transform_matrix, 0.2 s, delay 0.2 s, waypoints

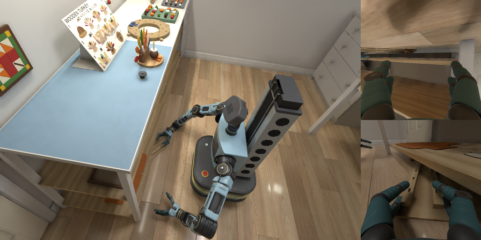R 514 -217 36, 51 83 -24, 85 -53 -1, 43, tips 19 -30 131, 19 30 131, -19 50 131, -19 -44 132. L 391 311 91, 86 -40 -31, 42 91 0, 112, tips 19 66 131, 19 -66 131, -19 -66 131, -19 66 131. Base. Camera 324 738 1468, 3 -66 -75, -99 -14 8
right matrix: 0.129 0.851 0.509 0.514 0.200 -0.525 0.827 -0.217 0.971 -0.005 -0.238 0.036; gripper: 0.043; thumb: 0.019 -0.030 0.131; index: 0.019 0.030 0.131; middle: -0.019 0.050 0.131; ring: -0.019 -0.044 0.132
left matrix: -0.282 0.424 0.860 0.391 0.129 0.906 -0.404 0.311 -0.951 -0.003 -0.310 0.091; gripper: 0.112; thumb: 0.019 0.066 0.131; index: 0.019 -0.066 0.131; middle: -0.019 -0.066 0.131; ring: -0.019 0.066 0.131
base: 0.000 0.000 0.000

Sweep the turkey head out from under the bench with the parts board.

right matrix: 0.116 0.877 0.466 0.511 0.204 -0.481 0.853 -0.210 0.972 -0.004 -0.235 0.038; gripper: 0.044; index: 0.019 0.031 0.131; middle: -0.019 -0.009 0.115; ring: -0.019 0.009 0.115
left matrix: -0.285 0.429 0.857 0.391 0.133 0.903 -0.408 0.311 -0.949 -0.003 -0.315 0.091
